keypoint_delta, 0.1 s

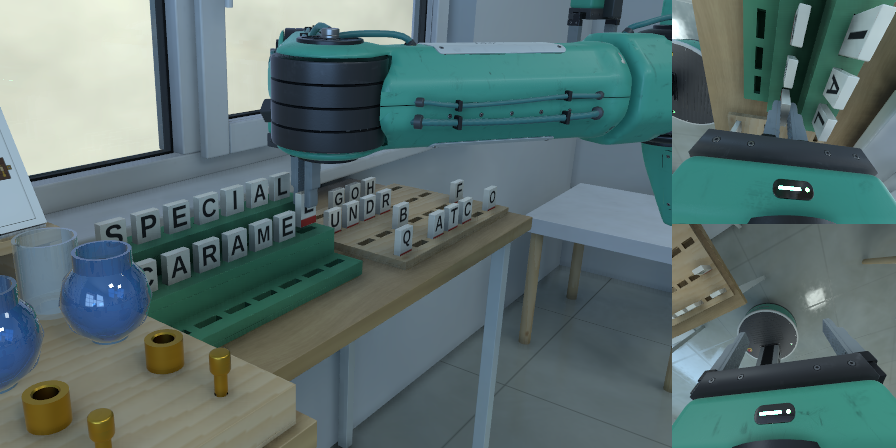R 499 103 1350, 0 100 0, 78 0 63, 110. L -39 285 964, 0 100 0, -79 0 61, 11. Base. Camera 369, 1 32 95, 100 -2 0

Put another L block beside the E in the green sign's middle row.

R500500500 L500505501509499493492499506 B500500500
